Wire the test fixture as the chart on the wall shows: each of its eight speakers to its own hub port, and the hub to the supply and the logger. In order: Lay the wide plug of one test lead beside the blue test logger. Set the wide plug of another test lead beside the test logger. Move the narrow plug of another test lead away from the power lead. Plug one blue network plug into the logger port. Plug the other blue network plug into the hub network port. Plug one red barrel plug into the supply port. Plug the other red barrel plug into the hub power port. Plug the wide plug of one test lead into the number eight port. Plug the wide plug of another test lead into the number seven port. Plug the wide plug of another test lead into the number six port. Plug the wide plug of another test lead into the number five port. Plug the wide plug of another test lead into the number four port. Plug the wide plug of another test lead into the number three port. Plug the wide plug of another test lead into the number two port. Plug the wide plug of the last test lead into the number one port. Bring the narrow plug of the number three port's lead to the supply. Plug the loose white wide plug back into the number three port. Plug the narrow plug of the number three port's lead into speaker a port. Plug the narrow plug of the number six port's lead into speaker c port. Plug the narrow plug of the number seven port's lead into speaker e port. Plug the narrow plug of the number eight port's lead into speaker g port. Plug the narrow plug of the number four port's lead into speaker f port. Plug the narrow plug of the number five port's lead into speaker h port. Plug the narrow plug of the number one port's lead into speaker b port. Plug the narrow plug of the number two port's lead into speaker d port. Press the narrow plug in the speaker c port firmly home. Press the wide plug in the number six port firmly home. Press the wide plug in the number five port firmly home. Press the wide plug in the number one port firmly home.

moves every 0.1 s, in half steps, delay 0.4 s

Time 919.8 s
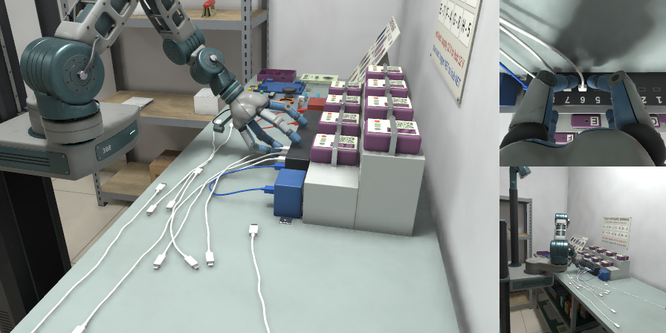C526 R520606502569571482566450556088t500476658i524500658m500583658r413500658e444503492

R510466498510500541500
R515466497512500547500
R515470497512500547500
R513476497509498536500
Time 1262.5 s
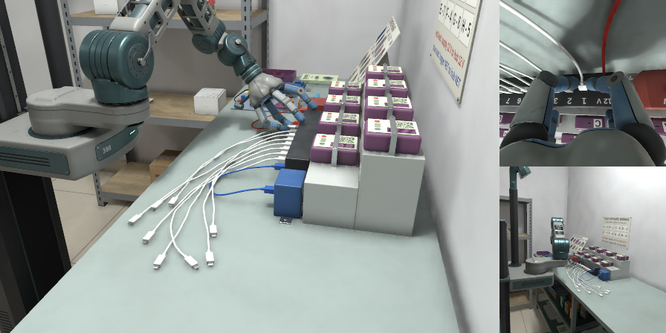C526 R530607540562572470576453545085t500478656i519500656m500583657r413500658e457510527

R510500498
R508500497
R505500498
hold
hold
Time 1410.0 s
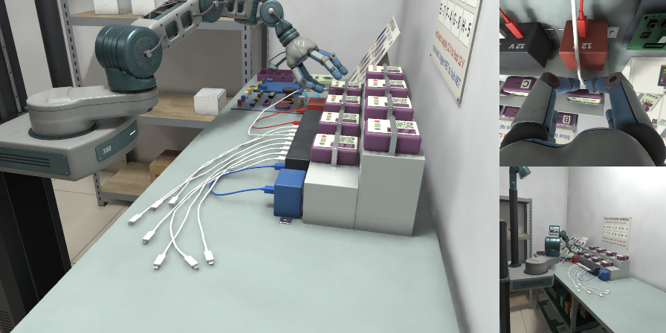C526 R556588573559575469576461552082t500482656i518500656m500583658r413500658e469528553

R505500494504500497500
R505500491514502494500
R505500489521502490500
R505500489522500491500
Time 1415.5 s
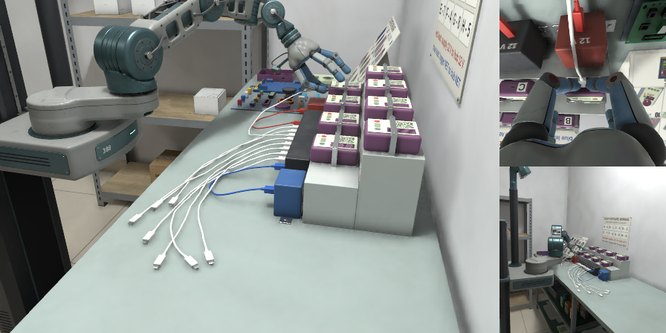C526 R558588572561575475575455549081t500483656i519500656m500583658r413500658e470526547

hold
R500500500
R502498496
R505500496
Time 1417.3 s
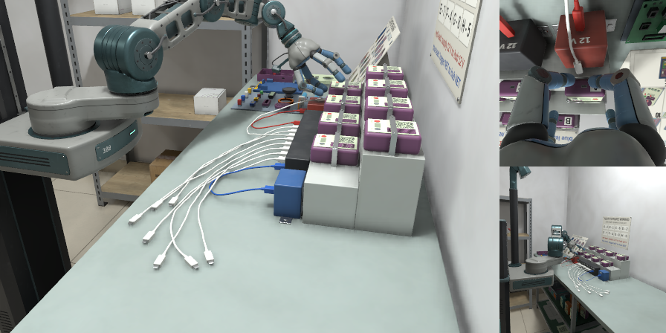C526 R559588572561575474575455549095t500469655i527500656m500583658r413500658e470527547

hold
hold
R498494499
R496488500
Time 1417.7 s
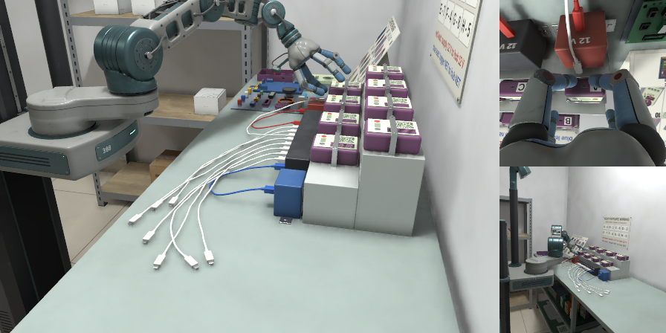C526 R559589572561575474575455549090t500473657i527500657m500583658r413500658e470527547

R493478501502500505500
R492472503505498512500
R493468501511494523500
R493466501514490534500
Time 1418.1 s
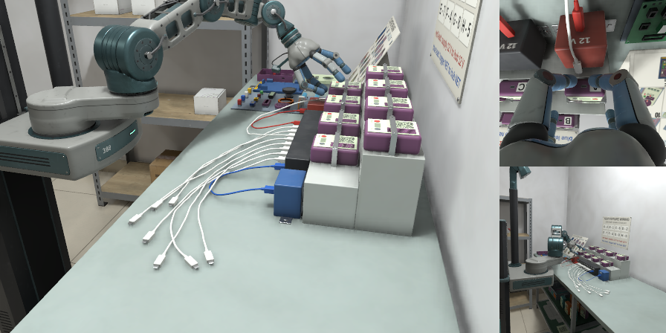C526 R558588572561575475575455549090t500473657i527500657m500583658r413500658e470526547

R496466500516490539500
R496470503516488539500
R498476504512490533500
R498484499507494522500
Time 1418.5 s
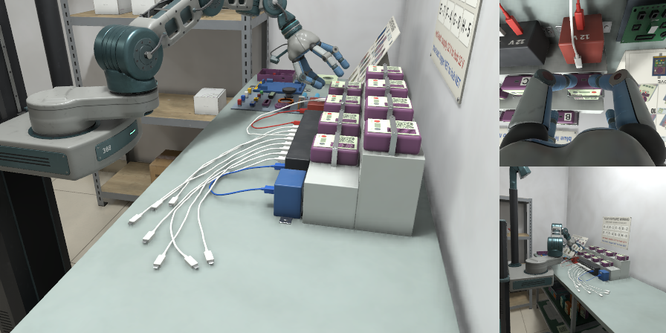C526 R556582573552583480579462549090t500474657i526500657m500583658r413500658e472520544

R495494502503498511500
hold
R502498496
hold
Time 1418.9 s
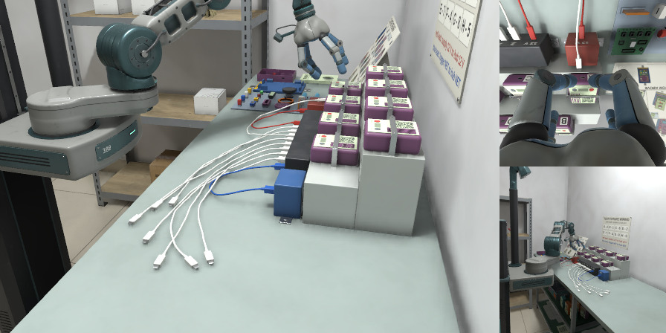C526 R555577573531595492583478552090t500474657i526500657m500583658r413500658e476519546

hold
R497502501498500495500t500504501i495500500m500495500r505500500
R493504501497500489500m500489500r511500500e497502476
R485506499493500483500t500505500i495500500m500489500r511500500
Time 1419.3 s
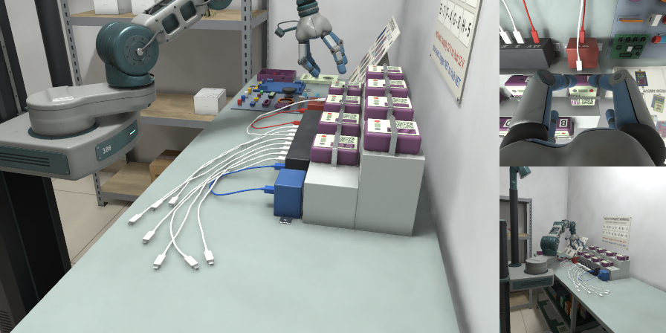C526 R555576573528596493583480552090t500474657i526500657m500583658r413500658e476519547

R476508499491498478500m500490499r511500499
R470510502488498471500m500489500r511500500
R469510500488500467500m500489500r511500500
R469510504489498469500m500488500r512500500
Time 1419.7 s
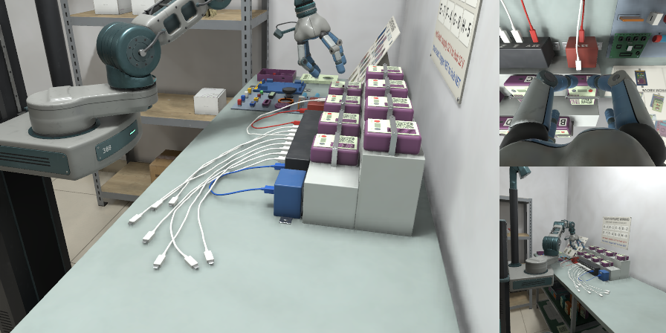C526 R554577573533594491582476552080t500477658i523500657m500576658r420500658e475519543

R473510504490498472500m500489500r511500500
R480508503492498480500m500488500r512500500e473514504
R487504503494498486500m500488500r512500500
R494502499m500488500r512500500
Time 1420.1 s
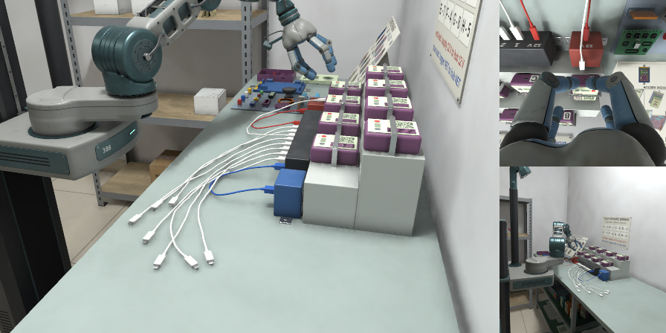C526 R549579573553583484575463555065t500479657i521500657m500563658r433500658e466519539

Rm500488500r512500500
Rm500487500r512500500
Rm500487500r513500500
Rm500487500r513500500
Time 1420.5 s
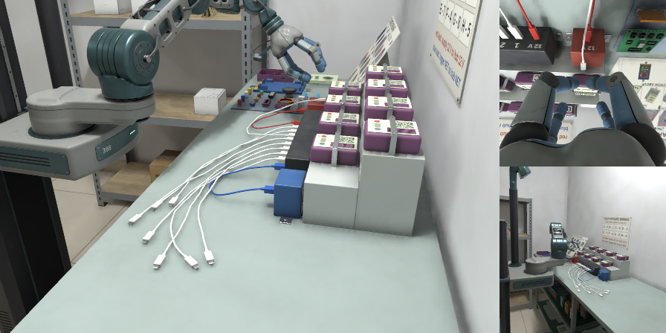C526 R546580574563575481569457558052t500479657i521500657m500551658r446500658e462521539

Rm500487500r513500500
Rm500489500r513500500
Rm500494499r511500499
Rm500496499r506500499
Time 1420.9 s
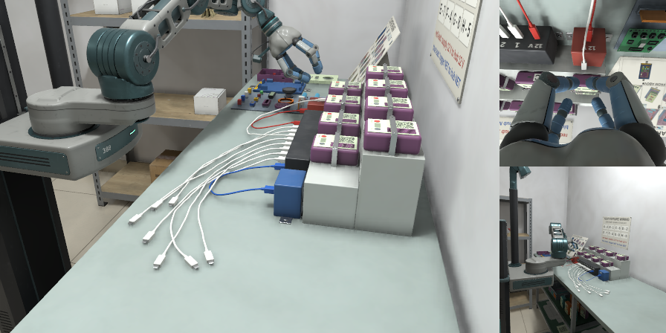C526 R545580573564574480568456558037t500479657i521500657m500536658r460500658e461521539

Rt500502499i497500499m500496499r502500499
Rt500505498i492500497m500492497r505500497
Rt500501499i498500499m500498499r502500499
R500502500t500498501i503500501m500502501r501500501
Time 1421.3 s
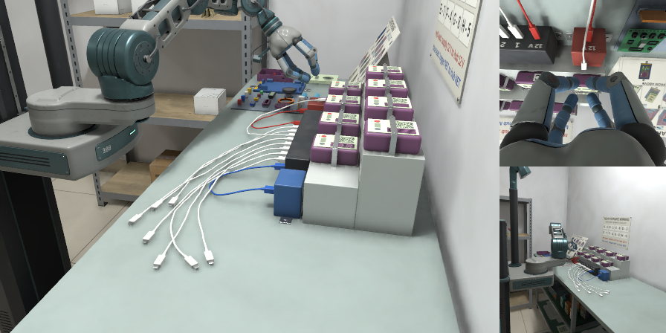C526 R545580573564574480568456558024t500479657i521500657m500522658r477500657e461521539

R503508499
R505518498
R511528497
R513534497
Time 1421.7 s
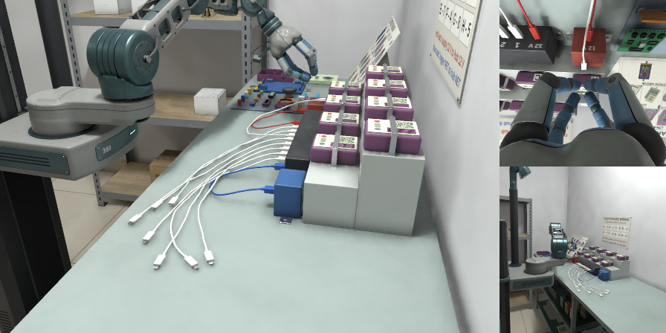C526 R545580573564574480568456558016t500482656i516500656m500517656r480500656e461521539

R513538497
R511536497
R511530497
R508522497
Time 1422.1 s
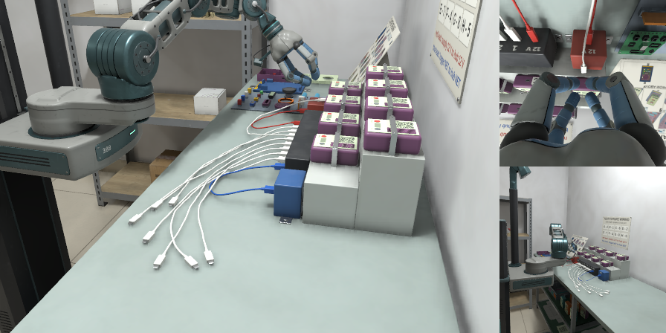C526 R546583573564574480568457558021t500480657i520500657m500520657r480500657e462523539

R505518498
R505514498
R505512498
R504510497
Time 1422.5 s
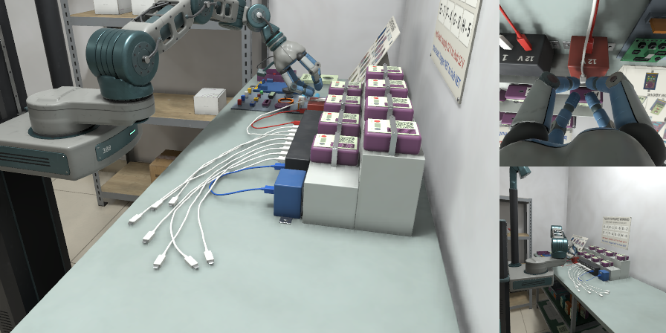C526 R549591572564574480569457558021t500480657i520500657m500520657r480500657e464527539

R503506499
hold
hold
R500504500t500504500i497500501m500495500r505500500
